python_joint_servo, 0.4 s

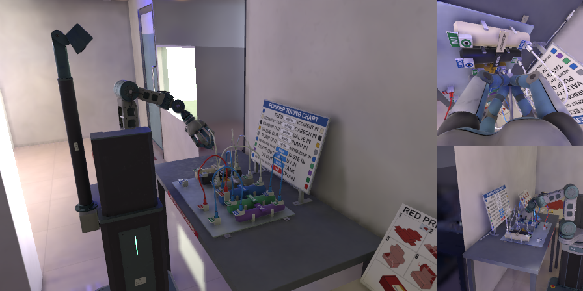R joints 27 49 -6 127 35 27 19, 124 -471 199, -40 -51 -76, -37 -67 64, 8, tips 0 -13 156, 12 0 156, 0 14 157, -15 0 157. Torso joints 573. Base. Camera -1362 119 728, 87 -37 -32, -40 -92 -2
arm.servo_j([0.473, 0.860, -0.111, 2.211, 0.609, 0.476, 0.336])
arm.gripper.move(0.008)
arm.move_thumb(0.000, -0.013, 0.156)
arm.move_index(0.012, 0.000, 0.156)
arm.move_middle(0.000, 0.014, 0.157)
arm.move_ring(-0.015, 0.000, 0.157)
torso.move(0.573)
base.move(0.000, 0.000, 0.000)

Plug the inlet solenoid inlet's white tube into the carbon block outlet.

arm.servo_j([0.477, 1.051, -0.322, 2.491, 0.470, 0.367, -0.271])
arm.gripper.move(0.000)
arm.move_thumb(0.000, -0.012, 0.155)
arm.move_index(0.007, 0.000, 0.154)
arm.move_middle(0.000, 0.007, 0.154)
arm.move_ring(-0.007, 0.000, 0.154)
